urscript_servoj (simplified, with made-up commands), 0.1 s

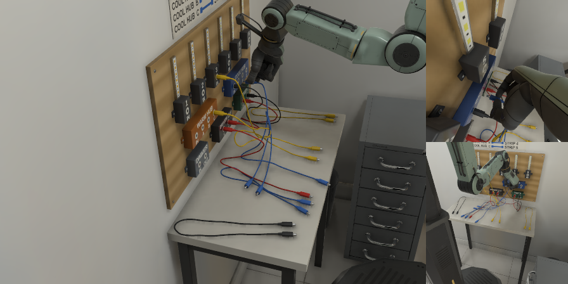R joints -13 5 101 -16 -88 90, 581 82 195, 20 41 -89, 32 -89 -34, 0, tips 22 45 128, 24 69 130, 8 55 75, -14 53 67. Torso joints 820. Base. Camera -223 1052 780, 61 -59 -53, -72 -69 -6
servoj([-0.2266, 0.0817, 1.7547, -0.2813, -1.5279, 1.5795])
rq_move(255)
set_thumb([0.022, 0.045, 0.128])
set_index([0.024, 0.069, 0.130])
set_middle([0.008, 0.055, 0.075])
set_ring([-0.014, 0.053, 0.067])
set_torso([0.820])
set_base([0.000, 0.000, 0.0000])

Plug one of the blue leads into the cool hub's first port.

servoj([-0.2313, 0.0851, 1.7482, -0.2889, -1.5120, 1.6063])
set_thumb([0.024, 0.053, 0.124])
set_index([0.026, 0.059, 0.125])
set_middle([0.008, 0.054, 0.075])
set_ring([-0.014, 0.052, 0.067])
